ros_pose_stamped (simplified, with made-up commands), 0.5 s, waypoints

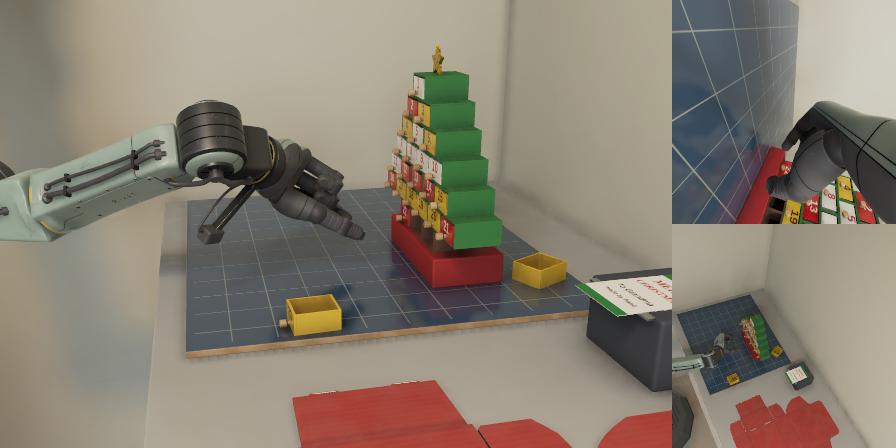R 594 -57 69, 82 -1 -57, 2 100 1, 29, tips 20 23 149, 19 90 150, 8 52 90, -13 49 80. Base. Camera 375 -938 363, 22 93 -31, 97 -23 -1
pose: {position: {x: 0.5943, y: -0.0567, z: 0.0690}, orientation: {x: 0.012, y: 0.887, z: -0.002, w: 0.462}}
gripper: {position: 0.0292}
thumb: {thumb_x: 0.0197, thumb_y: 0.0226, thumb_z: 0.1490}
index: {index_x: 0.0194, index_y: 0.0895, index_z: 0.1500}
middle: {middle_x: 0.0084, middle_y: 0.0523, middle_z: 0.0898}
ring: {ring_x: -0.0134, ring_y: 0.0485, ring_z: 0.0797}
base: {forward: 0.0000, left: 0.0000, turn_left: 0.000}

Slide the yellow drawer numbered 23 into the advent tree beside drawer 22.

pose: {position: {x: 0.4890, y: -0.2325, z: 0.0721}, orientation: {x: -0.009, y: 0.889, z: 0.007, w: 0.459}}
gripper: {position: 0.0293}
thumb: {thumb_x: 0.0198, thumb_y: 0.0222, thumb_z: 0.1489}
index: {index_x: 0.0193, index_y: 0.0895, index_z: 0.1495}
middle: {middle_x: 0.0083, middle_y: 0.0523, middle_z: 0.0899}
ring: {ring_x: -0.0134, ring_y: 0.0485, ring_z: 0.0798}
